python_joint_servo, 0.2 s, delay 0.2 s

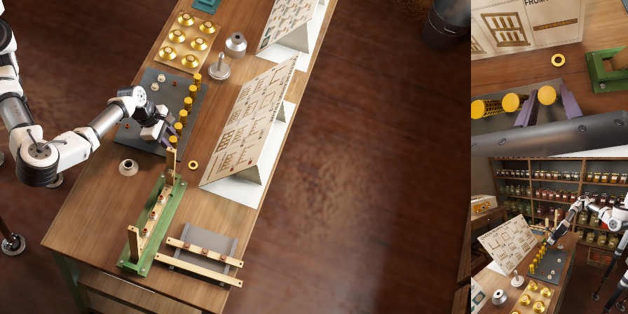R joints 48 98 -108 130 -132 68 91, 716 93 857, 57 3 -82, 7 -100 1, 35. Torso joints 640. Base. Camera 1015 -739 2404, -6 49 -87, 94 32 12
arm.servo_j([0.842, 1.715, -1.884, 2.269, -2.305, 1.182, 1.587])
arm.gripper.move(0.035)
torso.move(0.640)
base.move(0.000, 0.000, 0.000)

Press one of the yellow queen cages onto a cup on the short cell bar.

arm.servo_j([0.842, 1.716, -1.884, 2.269, -2.307, 1.183, 1.586])
arm.gripper.move(0.015)
